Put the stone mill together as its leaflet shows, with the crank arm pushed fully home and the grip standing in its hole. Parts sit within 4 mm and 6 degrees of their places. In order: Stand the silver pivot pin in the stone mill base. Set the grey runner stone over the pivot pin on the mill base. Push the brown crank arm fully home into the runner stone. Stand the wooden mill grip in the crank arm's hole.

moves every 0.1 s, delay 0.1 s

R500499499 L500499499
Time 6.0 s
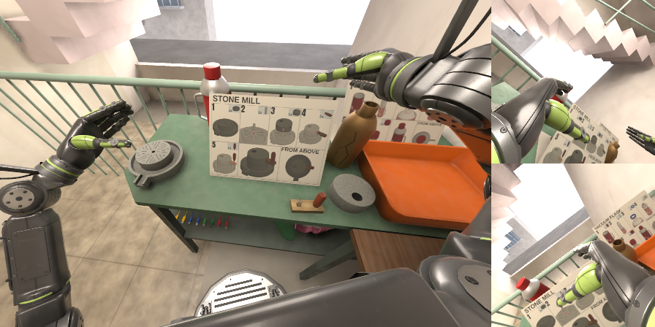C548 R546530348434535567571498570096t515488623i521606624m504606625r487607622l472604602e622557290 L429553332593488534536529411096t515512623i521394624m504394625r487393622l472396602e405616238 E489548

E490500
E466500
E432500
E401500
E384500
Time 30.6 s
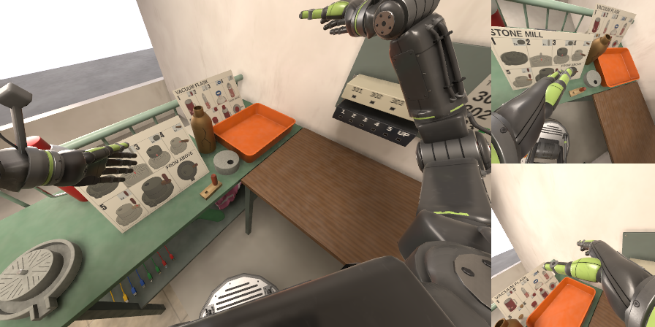C548 R545522397438555555546468583073t577544609i525633608m504631619r486623615l470606601e605557312 L437573315581554524554448434028t552395575i527357597m504347602r483355598l460377585e378584240 E485548

Lt504501500
Rt483517491i500501498m501506494r499510490l496507492
Rt489507497l499503496
R498502498 L501500501
R492510497498501502500 L504504506500500499500
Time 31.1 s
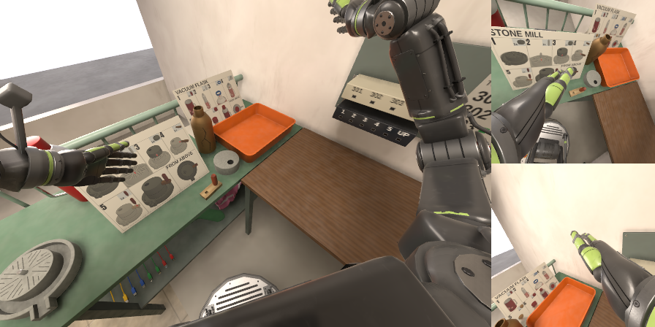C548 R545522397438555555546468583031t557602576i527643597m505654602r483645598l461620588e605557312 L437573315581554524554448434029t556396574i527357597m504347602r483355598l460377585e378584240 E485548

R484520497497502504500t499501499 L507509512499500498500
R476531496495502506500 L511514519499499497500
R472539495494503507500 L514517525499499496500
R470542495493503507500 L516519528499499496500
R469542495493504508500 L517520528499499496500
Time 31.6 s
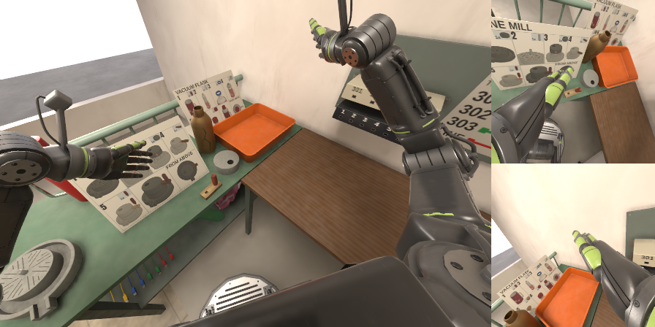C548 R532540395435554553552482583030t556604574i527643597m505654602r483645598l461621588e601566313 L444581327584550523551444435029t556396574i527357597m504347602r483355598l460377585e384590248 E485548

R468542494493504508500e486520505 L518520528500499496500
R468542494493503508500 L518521529500499496500
R469541494493503508500 L518521529500498497500
R469543494492504508500 L518521529499498497500
R469542494492504508500 L517520528499498497500
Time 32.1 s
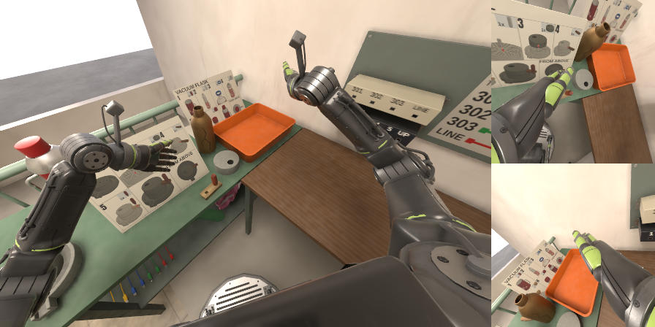C548 R517561392431551551559499581030t556604574i527643597m505654602r483645598l461621588e594575315 L453591342586545524549440436029t556396574i527357597m504347602r483355598l460377585e392596256 E485548

R468542494493504508500e477523502 L517520529500498497500
R468543494492505508500 L517520529500498498500
R469543494492505509500 L516520529500498498500
R469543494492504509500 L515521530501498498500
R470543494492504509500e475523495 L514522530501498498500
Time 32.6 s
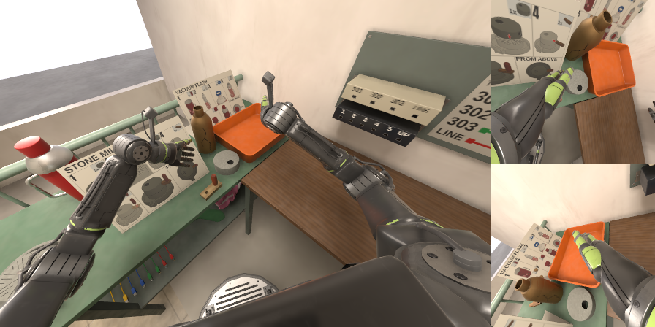C548 R500585389427547550564521574030t556604574i527643597m505654602r483645598l461621588e581589315 L462603358588541525547437438029t556396574i527357597m504347602r483355598l460377585e404600265 E485548

R470543493492505510500e475522494 L514522529500498498500
R470543492492506511500e474523492 L512522530500498498500
R471543492491505511500e473522490 L510522531
R471543493491505511500e473521488 L508522530501498499500
R473543493492505511500e474519487 L507520527
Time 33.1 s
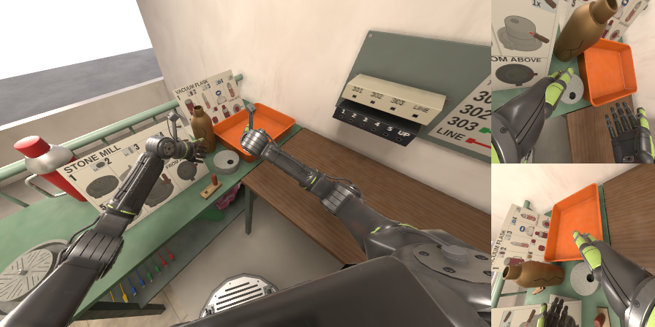C548 R484608386423541549564545563030t556604574i527643597m505654602r483645598l461621588e568601310 L468616375589538526546436439029t556396574i527357597m504347602r483355598l460377585e415601274 E485548

R476538493493505510500e478516488 L505517523500498500500
R482528494494504508500e482512490 L503511517
R489518495496503505500e485510490 L501506510
R495508497e491506493 L500503503
hold
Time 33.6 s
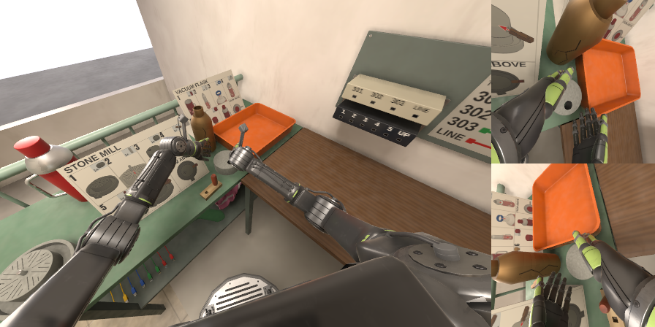C548 R474625383421535551560560552030t556604574i527643597m505654602r483645598l461621588e557610303 L470624385588538528547436439029t556396574i527357597m504347602r483355598l460377585e424598280 E485548

hold
hold
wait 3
R501499500 L500498499
hold
hold
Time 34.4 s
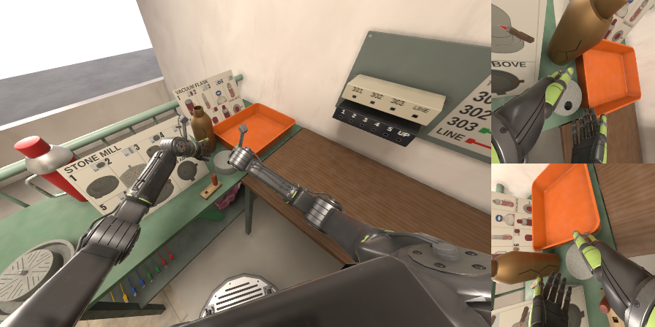C548 R474624383421535551560560553030t556604574i527643597m505654602r483645598l461621588e557610303 L470624385588538528547436439029t556396574i527357597m504347602r483355598l460377585e424598280 E485548

L500499499500500499500
hold
R500506498 L500506499
R501515497 L501515499
R501522497e494512487 L501522498
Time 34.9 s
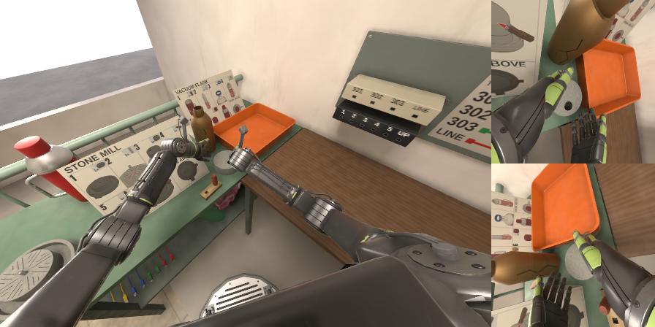C548 R474627383421535551560560553030t556604574i527643597m505654602r483645598l461621588e557611303 L470626385589537528546435439029t556396574i527357597m504347602r483355598l460377585e424598280 E485548

R501523498e492512486 L501523498501499500500
R500521498 L501521498
R500517499 L501517499
R497511500 L504511499
R492504500 L508504498
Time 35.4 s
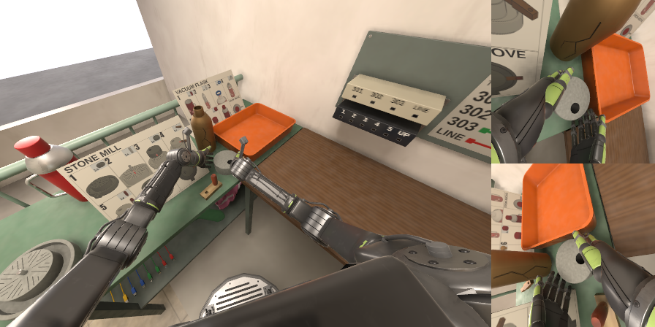C548 R474638383421535551560560553030t556604574i527643597m505654602r483645598l461621588e555615297 L471637385588537529547436439029t556396574i527357597m504347602r483355598l460377585e428601279 E485548

R489499500 L510500497
R488499500m500501499 L512499497
R487498500m499500499 L513498497
R485498500 L514498497r499502502
R485498500i500498502m499497503r499496505 L514498497i500501501m500502503r499505505
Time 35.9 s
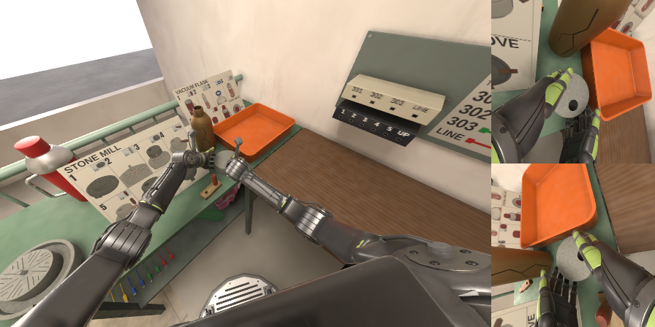C548 R470639384423537552563559551033t556604574i527646594m505658597r483649593l461621588e550615298 L475638385587538530549437440032t556396574i527355596m505343597r483351592l460377585e430602279 E485548

R483497500r499495506 L514498497m500503504r499506507
R482497500i499496505m499495506 L514498496r499506507
R482496499i499495507m499494507 L515498496i499504505m500505507r499507509
R481496499501496506500m499493508r499493508 L516498496m499507509r499508510
R481496498i499496506m499492509r499492509 Lr499509512
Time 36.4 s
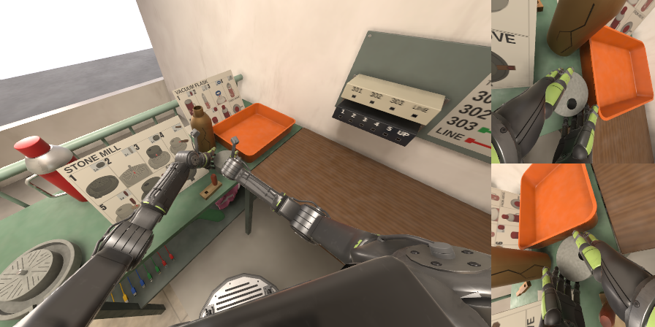C548 R469639385425540554566557549034t556604574i527647592m504659594r482650591l461621587e546614298 L476638385586540531551438440035t556396574i528352591m505340593r482349588l460377585e430602279 E485548

R480496498i499494507m499491509r499492510 L516498496m499509512r500510513
Ri498493509m499491510r499491510l499502497 Li498506507m500510512r500511514
Ri498491510r499490512 L516497496i498507508m500510513
Ri497490512m500489512r499488514l499502497 Li498507509m500511514r500512515
R482495497i497489513m500488513r499487515 Li498509511m500512515r500513515
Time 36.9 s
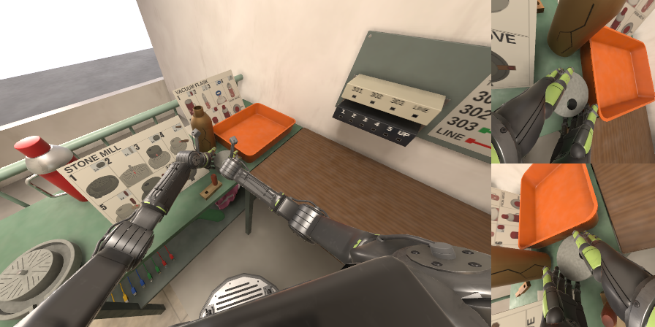C548 R469639385426540554567556549034t556604574i528648591m504658595r482651589l460622586e545614299 L477638385585541532552439440034t556396574i528353592m504341595r482349590l460377585e431602279 E485548

R482494497i497490512m500487514r499487516 L517496495499504494500i498510511m500513515r500514516
R482493497m500486514r500486516l500502496 L517495495m500515516r500515516
R482491497i497490512m500485515r500485517l500502496 L518493495i497509510m499515516r500516517
R482489496i497489513m500484516r500483518l500502495 L518490494i497509510m499516516r501517517
R481486495i497488513m500487515r500482518l500501498e500497504 L519488494i497509510m500517517r501518518
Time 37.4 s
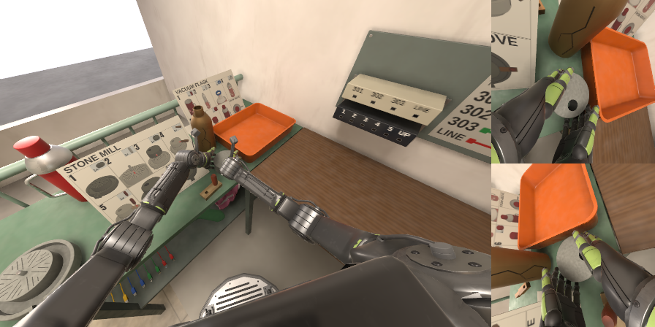C548 R469639384426541554567557548032t556604574i527647593m503656597r481649592l460623586e546614298 L476638384585542532552438441032t556396574i526355595m503344598r480352593l460377585e430602278 E485548

R481483495i498488513m501487515r501482519 L519485494i498510510m501517517r503518518
R481479495i499488512m502487514r502482518l500501499 L519481494i499510510m503518517r504519518
R482477496i499488512m504488513r504481519 L519480494m504519518r505520519
R483478496i500488511m504487513r505480519 L520480495m504520519r506520519
R482481496m504487514r505480519l500502498 L520484496i499503503m504520519r506521519
